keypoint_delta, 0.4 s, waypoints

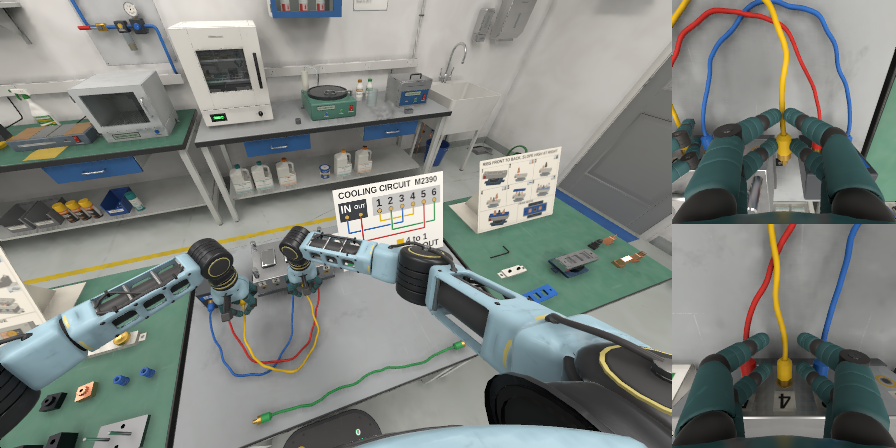R -100 661 361, 0 100 0, -95 0 -30, 28, tips 19 -23 131, 19 22 131, -19 21 131, -19 -21 131. L -259 604 272, 0 100 -1, -96 0 -28, 1, tips 19 7 132, 19 -10 131, -19 -13 130, -19 13 130. Base. Camera 716, 0 72 70, 100 0 0

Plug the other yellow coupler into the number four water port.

R513460495504499498494499500t500498500i500502500m500503500r500498500 L500500500504500501496500498t500472481i500539471m500536475r500464476 B500500500
